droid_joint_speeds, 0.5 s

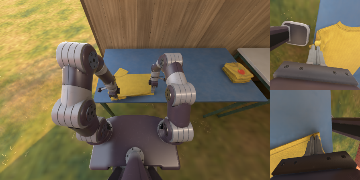R joints -3 48 24 77 2 55 -88, 418 -165 27, -41 0 -91, -91 0 41, 4. L joints -7 12 33 120 0 17 -83, 330 157 93, -2 0 -100, 100 0 -2, 4. Torso joints 700. Base. Head 0 60. Camera 9 0 759, 50 0 -87, 0 -100 0

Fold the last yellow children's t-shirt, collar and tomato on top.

[0.00, 0.00, 0.00, 0.00, 0.00, 0.00, 0.00, 0.96, 0.05, 0.27, -0.18, -0.38, 0.03, 0.46, -0.08, 0.94, 0.000, 0.000, 0.000, 0.000, 0.00, 0.00]
